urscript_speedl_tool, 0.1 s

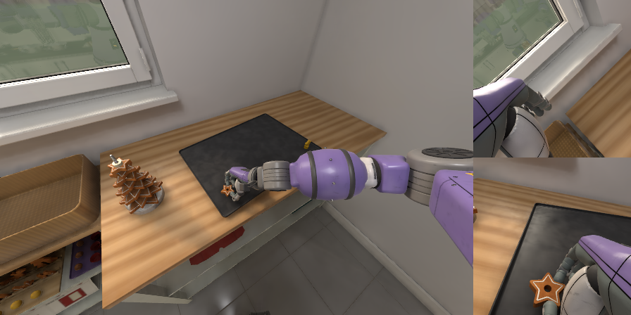R -26 492 297, -38 91 -16, -39 0 92, 13, tips 18 27 106, 17 66 107, 6 44 70, -10 40 62. L -491 163 239, 1 100 0, 29 0 -96, 96, tips 15 12 123, 21 -106 124, 4 -106 125, -13 -107 122. Base. Camera 509, 0 73 68, 100 0 0

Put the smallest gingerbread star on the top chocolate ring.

speedl(in_tool([0.149, 0.046, -0.119, 0.06, 0.02, -0.17]), a=5) # right
rq_move(255) # right
set_thumb([0.000, 0.000, 0.000]) # right
set_index([0.000, 0.011, 0.002]) # right
set_middle([0.000, 0.000, -0.015]) # right
set_ring([0.000, 0.000, -0.015]) # right
speedl(in_tool([0.000, 0.000, 0.000, 0.00, 0.00, 0.00]), a=5) # left
rq_move(0) # left
set_thumb([0.000, 0.000, 0.000]) # left
set_index([0.000, 0.000, 0.000]) # left
set_middle([0.000, 0.000, 0.000]) # left
set_ring([0.000, 0.000, 0.000]) # left
set_base([0.000, 0.000, 0.00])
